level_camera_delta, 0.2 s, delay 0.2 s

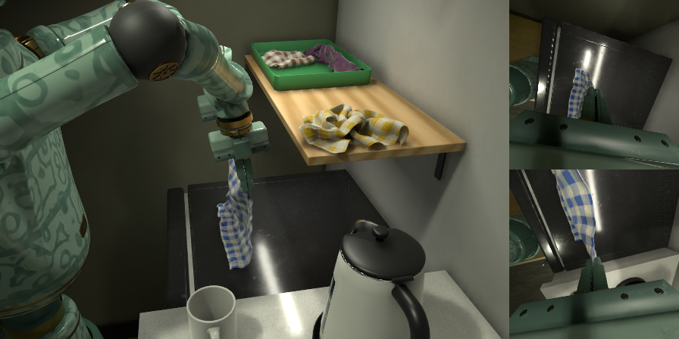R -22 455 762, 15 99 -3, 97 -14 21, 2. L -73 453 992, 10 98 20, 97 -14 19, 2. Base. Camera 679, -1 48 87, 100 1 0

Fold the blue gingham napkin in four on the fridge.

R533545507509499472503 L533545507506505471498 B500500500
